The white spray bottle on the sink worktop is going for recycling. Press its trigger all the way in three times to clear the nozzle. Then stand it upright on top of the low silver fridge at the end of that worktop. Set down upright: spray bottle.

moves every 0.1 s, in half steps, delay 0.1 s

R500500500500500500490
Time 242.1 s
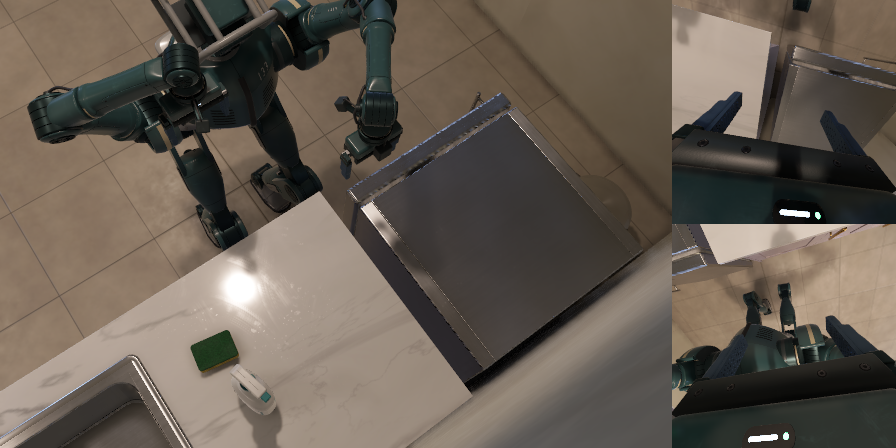C569 R446812421500600501418501443110e381793414 L535831413500600499582501558110e535796486

R502508481495500496500e498510483
R505522454489498492500e491526463
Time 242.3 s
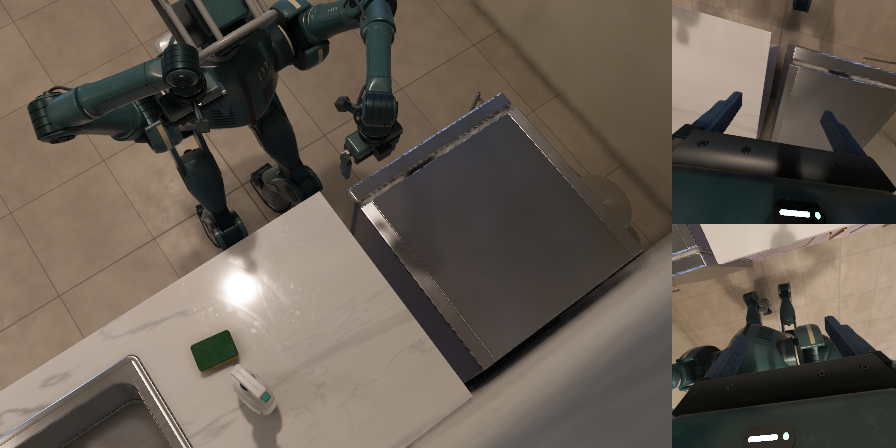C569 R446812420501600499418501443100e381794413 L535831413500600499582501558110e535796486

R507536425485496486500e480536457
R510544407482496481500e471542463
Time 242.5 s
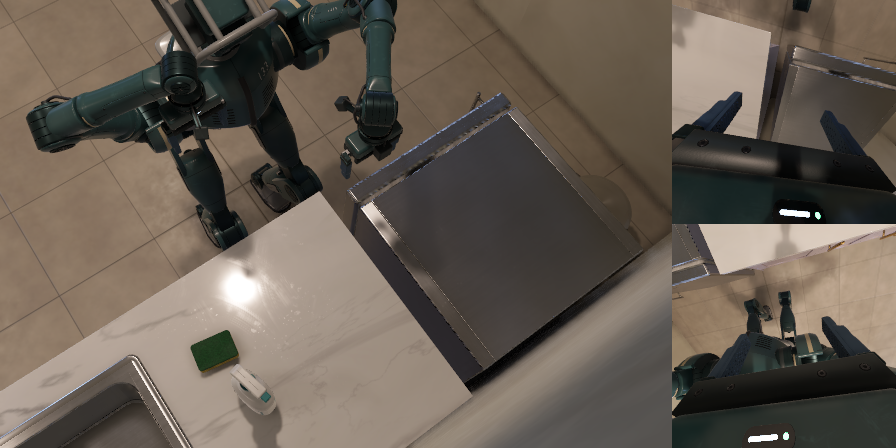C569 R447815414504600495418501442100e380796411 L535831413500600499582501558110e535796486

R512548398477498480500e467546465
R511548396477498480500e465548466
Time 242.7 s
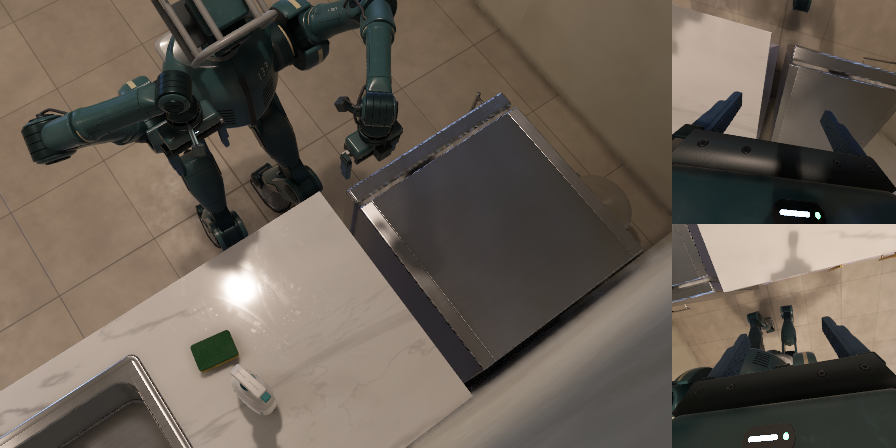C569 R448820404512599488419503441100e377800406 L535831413500600499582501558110e535796486

R511548393477496480500e466550469
R511546393476496479500e466552472
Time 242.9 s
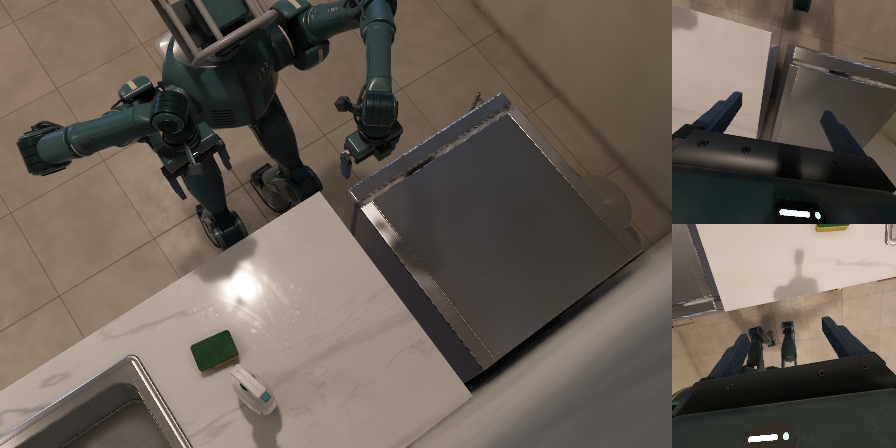C569 R449825392519596480420503440100e374805403 L535831413500600499582501558110e535796486

R511544396475496481500e473560467
R511546396475496481500e474566465
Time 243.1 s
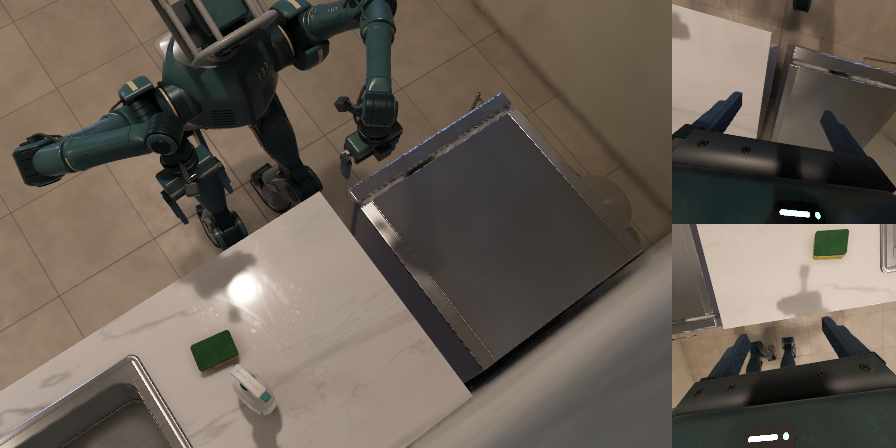C569 R451832378528591470421504438100e369814397 L535831413500600499582501558110e535796486

R511546396477498480500e475562473
R510544397477498480500e473556482
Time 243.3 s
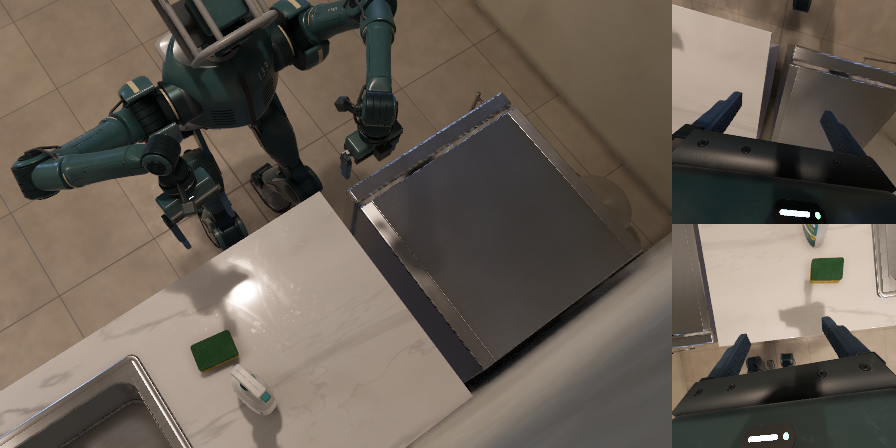C569 R452837367534586463422504437100e366821394 L535831413500600499582501558110e535796486

R511546396475498481500e474554488
R513544397475498481500e477550490
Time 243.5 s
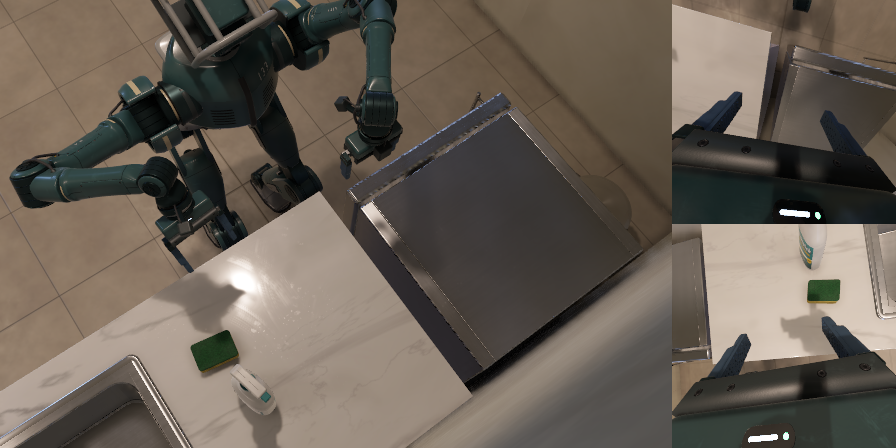C569 R453842356540580456423504437100e363827393 L535831413500600499582501558110e535796486

R513544397475496481500e482548491
R511544396475496481500
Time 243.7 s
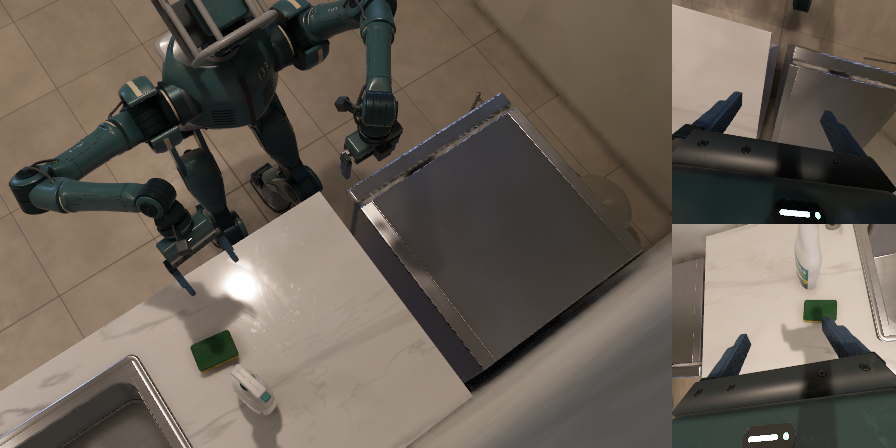C569 R454847344546573449424503435100e361832392 L535831413500600499582501558110e535796486

R510544397477498480500
R510542397477498480500
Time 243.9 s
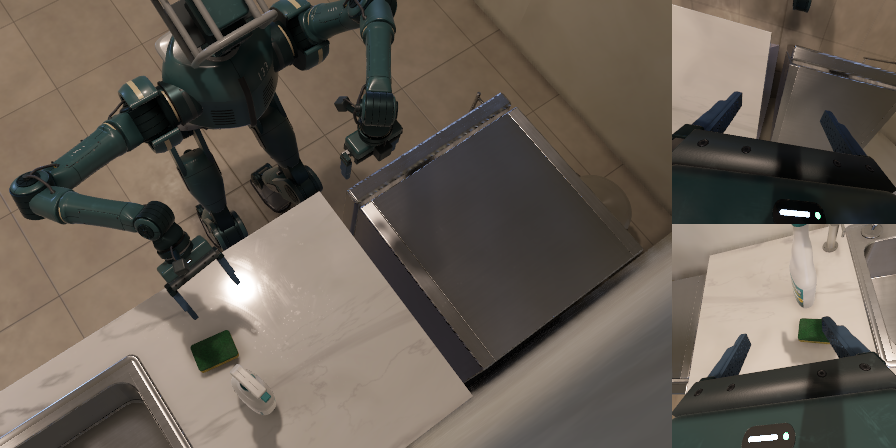C569 R455851336550567445425502434100e361835391 L535831413500600499582501558110e535796486

R509542399476498482500
R509542402476500482500
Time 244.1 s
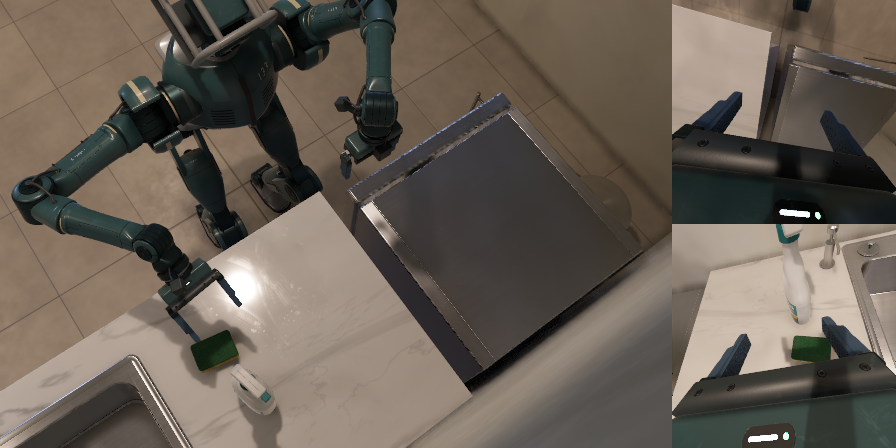C569 R456857322556556439425501433100e360840390 L535831413500600499582501558110e535796486

R509534416481500483500e511514488
R507526435484500485500e513506490
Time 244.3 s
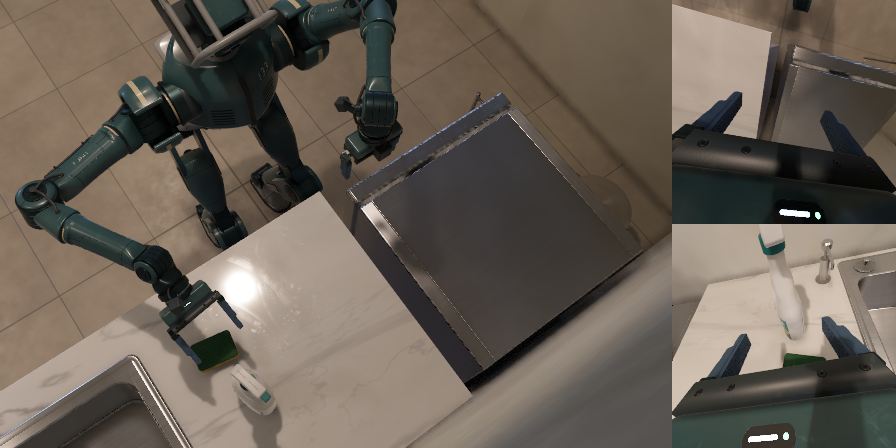C569 R457860315558550435425500433100e361841389 L535831413500600499582501558110e535796486

R503514460489500492500
R503506482
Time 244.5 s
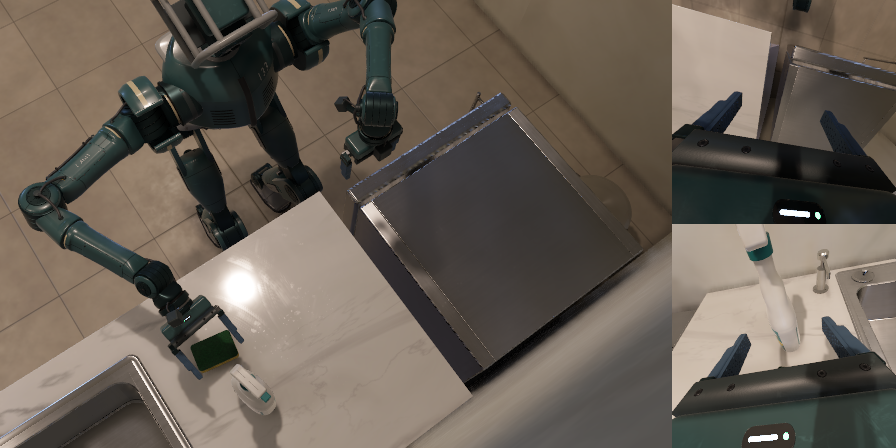C569 R457863309560544433426500433100e362842388 L535831413500600499582501558110e535796486

hold
hold
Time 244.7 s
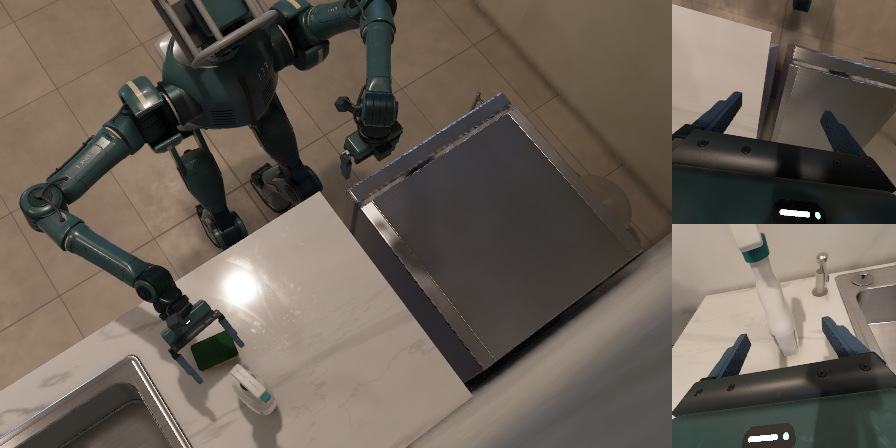C569 R457863308560542433426500433100e363842387 L535831413500600499582501558110e535796486

R503502500
R513518500
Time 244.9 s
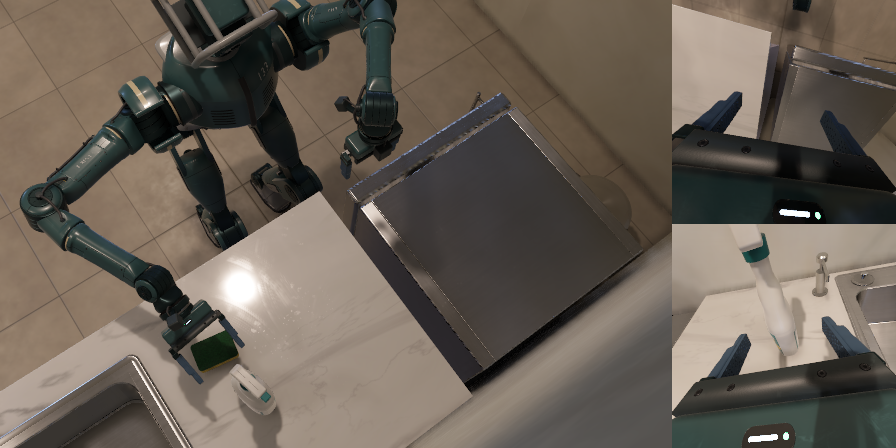C569 R458863308560542432426500433100e363842387 L535831413500600499582501558110e535796486

R525536497
R538544483
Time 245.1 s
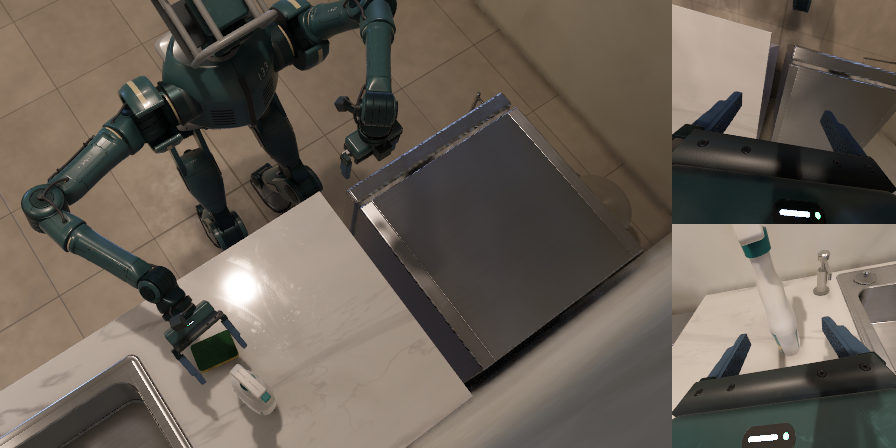C569 R460867307560543432425500433100e365843386 L535831413500600499582501558110e535796486

R544542468501502498500
R546538459
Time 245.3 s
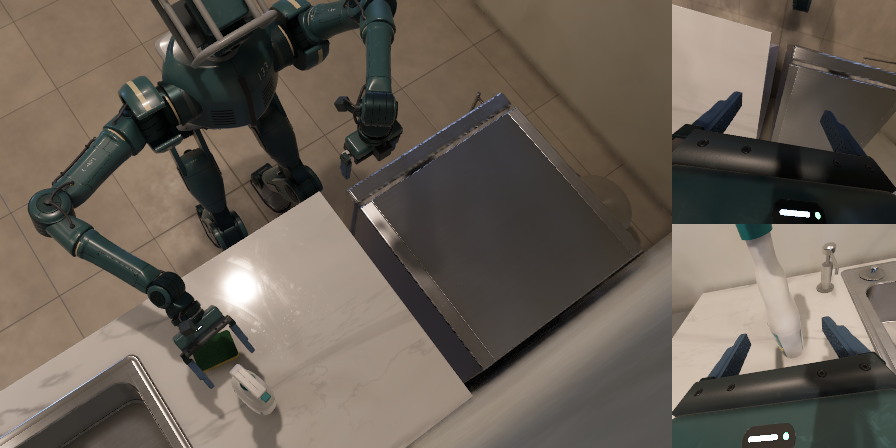C569 R464870305560543432425500433100e367843385 L535831413500600499582501558110e535796486

R544532455
R537526458
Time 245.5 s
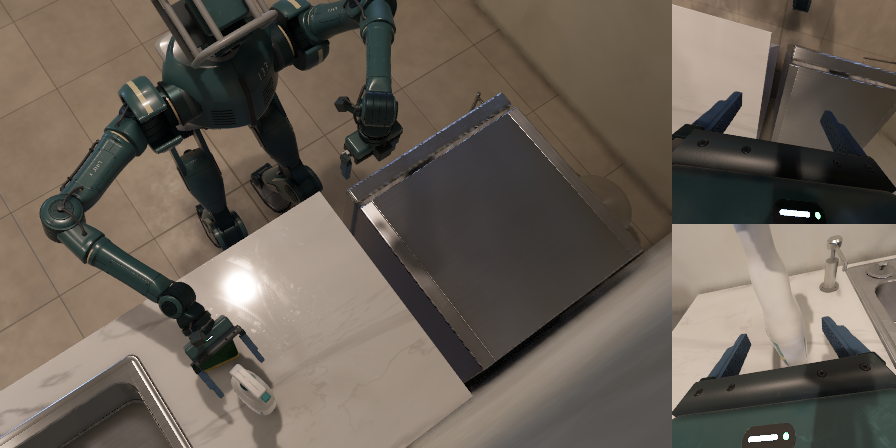C569 R470875299560543432425500434100e377843380 L535831413500600499582501558110e535796486

R531520463500500500480
R523516473
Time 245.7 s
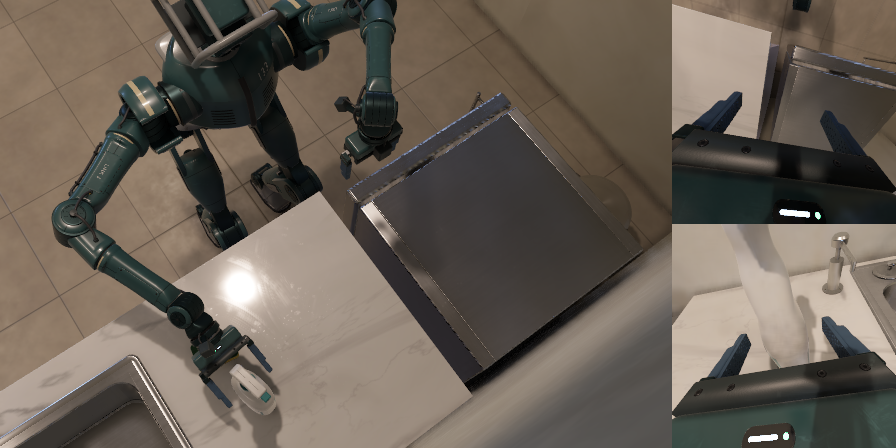C569 R472877296560543432425500434100e379843379 L535831413500600499582501558110e535796486

R517510481
R510506490
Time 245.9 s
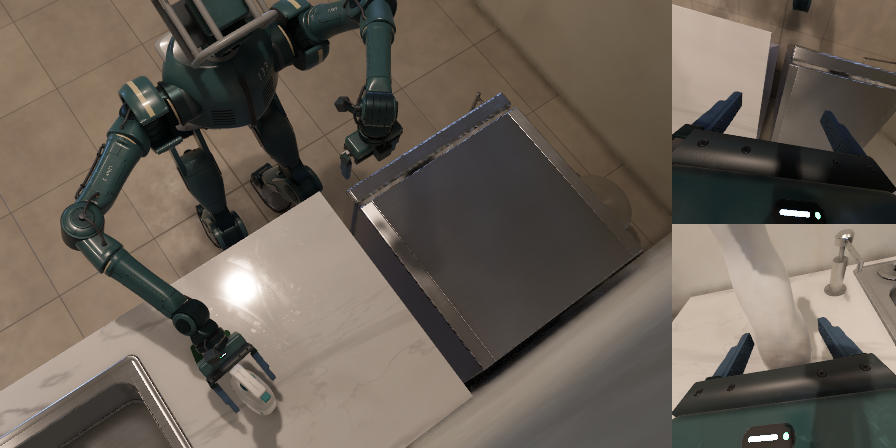C569 R475879293560543432425500434086e384843377 L535831413500600499582501558110e535796486

hold
hold
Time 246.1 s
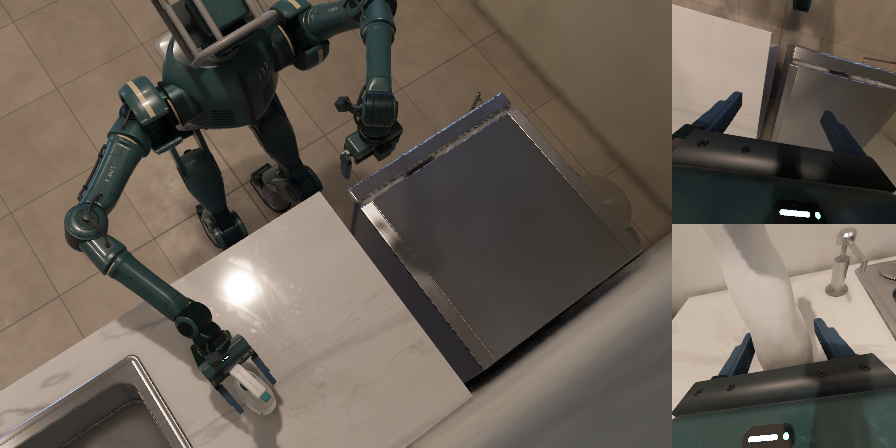C569 R475879292560543432425500434080e386843377 L535831413500600499582501558110e535796486

R499500502498500499470
hold
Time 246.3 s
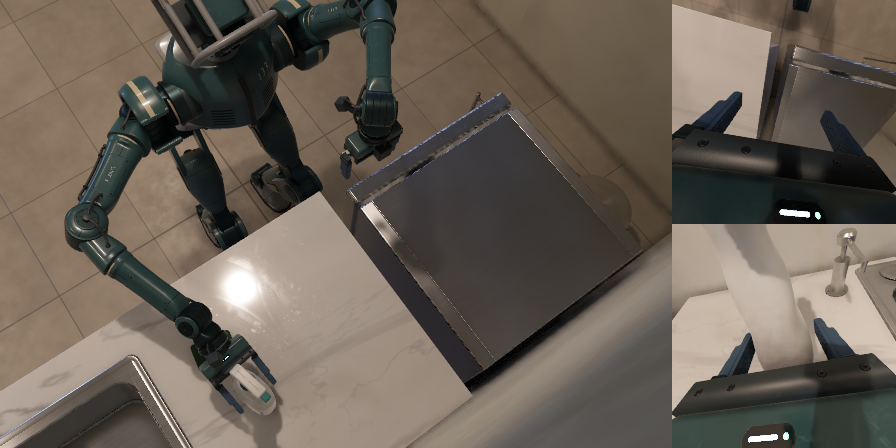C569 R475879292560542432425500434079e386843377 L535831413500600499582501558110e535796486

R498500499500500500500
hold
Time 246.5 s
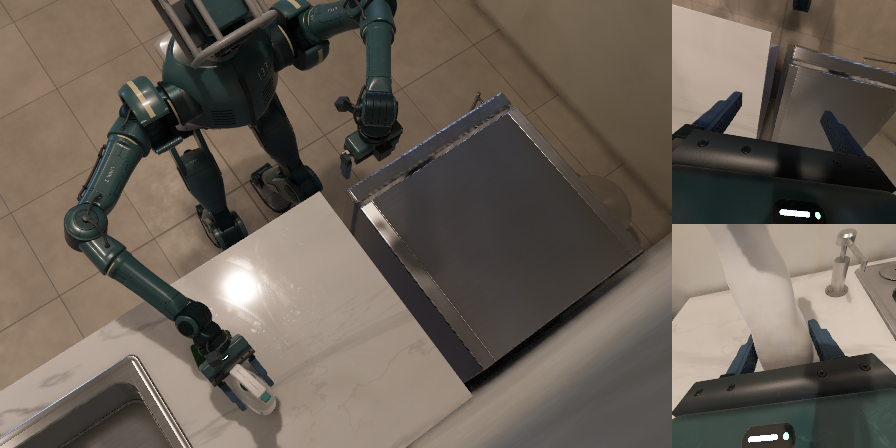C569 R475879293560542432425500434062e385844377 L535831413500600499582501558110e535796486

hold
hold
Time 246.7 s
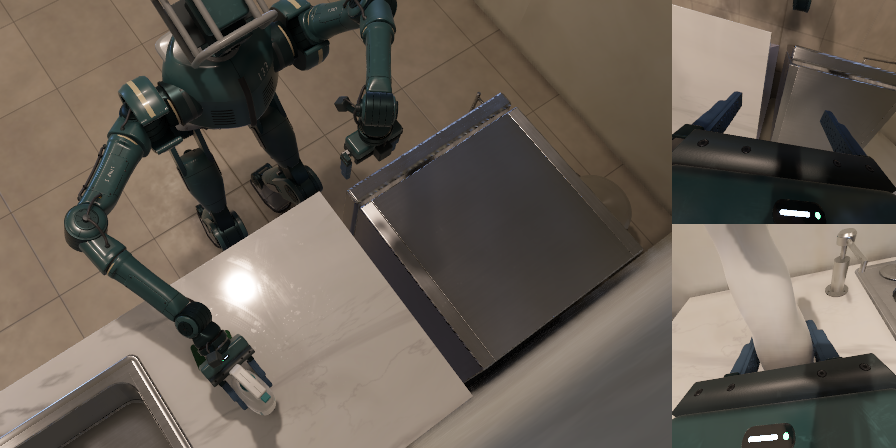C569 R475879292560542432425500434058e385844377 L535831413500600499582501558110e535796486

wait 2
R505484504500500500490
R510468510
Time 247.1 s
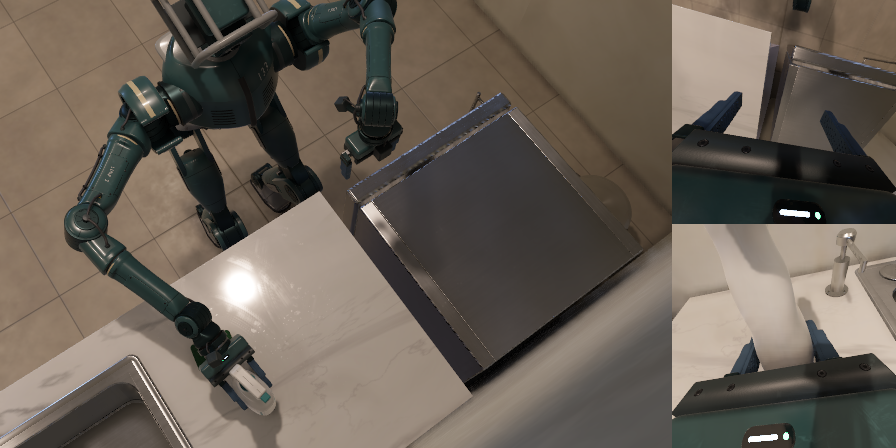C569 R475879293560543432425501434058e385843377 L535831413500600499582501558110e535796486

R523448523497498500500e504472505
R534438538497494500500 L502498504497498500480
